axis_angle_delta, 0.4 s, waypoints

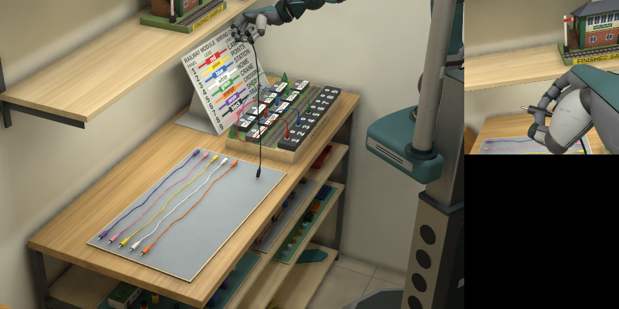R 356 495 1320, -13 75 -64, 98 17 0, 1, tips 17 34 106, 19 56 108, 6 45 65. Base. Camera -1200 1541 2102, 71 -47 -52, -55 -84 0

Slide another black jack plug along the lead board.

position: 2.5 -2.6 0.2; rotation: 0.03 0.02 -1.00 3.8; gripper: 0.0; thumb: 0.1 0.3 -0.1; index: 0.1 -0.4 -0.2; middle: 0.0 0.0 0.0
base: 0.0 0.0 0.0
